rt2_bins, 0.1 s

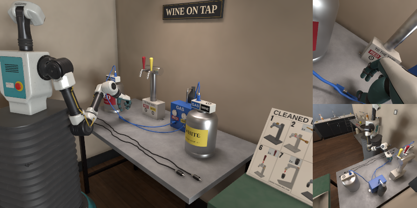R 462 -310 832, 15 4 -99, 85 -51 11, 30, tips 15 24 124, 24 69 125, 6 70 126, -10 41 66, -22 39 59. Base. Camera -874 -984 1363, 90 30 -32, 31 -95 1

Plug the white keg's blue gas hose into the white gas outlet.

0 128 128 127 128 128 128 175 128 128 128 128 128 128 128 128 128 128 128 128 128 128 128 128 128 128
